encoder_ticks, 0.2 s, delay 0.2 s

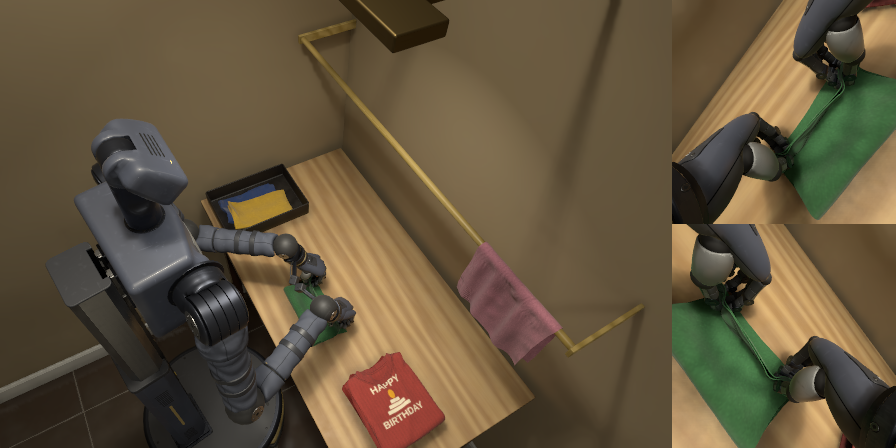R joints -8 16 -12 109 11 -70 6, 408 -201 827, -17 -3 -99, 97 18 -17, 0, tips 15 37 126, 21 51 126, 4 52 126, -13 50 122, -27 50 109. L joints 13 2 -47 89 2 -71 19, 428 -52 828, -15 8 -99, -86 48 17, 1, tips 15 -40 123, 21 -55 125, 4 -58 125, -13 -52 122, -28 -54 109. Torso joints 837. Base. Camera -45 -696 2248, 39 44 -81, 79 -61 4
1954,2228,1912,3284,2175,1256,2114,0,15,37,126,21,51,126,4,52,126,-13,50,122,-27,50,109,2201,2067,1518,3061,2076,1241,2262,1,15,-40,123,21,-55,125,4,-58,125,-13,-52,122,-28,-54,109,837,0,0,2048

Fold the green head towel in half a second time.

1964,2224,1908,3274,2171,1253,2114,17,15,30,124,21,64,125,4,64,125,-13,64,122,-27,64,109,2206,2063,1519,3051,2078,1243,2260,17,15,-30,125,21,-64,126,4,-64,125,-13,-64,122,-28,-64,109,837,0,0,2048
